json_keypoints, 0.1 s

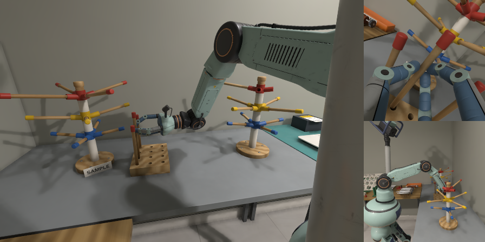R 489 408 165, -15 99 -4, 99 15 0, 10, tips 0 -16 147, 8 8 147, -9 7 147. Base. Camera -135 335 401, 93 -16 -33, -18 -98 -2
{"arm": {"points": [506.7, 289.3, 170.0, 474.5, 405.7, 164.9, 503.8, 410.1, 165.0], "thumb": [0.0, -16.2, 147.4], "index": [7.9, 7.9, 146.9], "middle": [-8.8, 6.6, 146.8]}, "base": [0.0, 0.0, 0.000]}

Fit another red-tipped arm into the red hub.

{"arm": {"points": [509.8, 269.2, 203.3, 476.2, 384.0, 189.6, 495.8, 388.0, 189.3], "thumb": [0.0, -7.5, 143.3], "index": [8.2, 4.7, 146.4], "middle": [-7.4, 1.0, 145.0]}, "base": [-0.2, 0.1, 0.000]}
